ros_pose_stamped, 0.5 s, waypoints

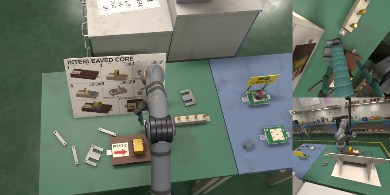R 417 -356 853, -27 16 -95, -85 -50 16, 112. Base. Camera 211 92 2088, 23 -38 -89, -79 -61 5
pose: {position: {x: 0.4174, y: -0.3558, z: 0.8532}, orientation: {x: -0.850, y: 0.501, z: 0.161, w: 0.001}}
gripper: {position: 0.1117}
base: {forward: 0.0000, left: 0.0000, turn_left: 0.000}

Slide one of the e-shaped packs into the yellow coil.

pose: {position: {x: 0.4182, y: -0.3569, z: 0.8205}, orientation: {x: -0.853, y: 0.496, z: 0.163, w: -0.004}}
gripper: {position: 0.1069}
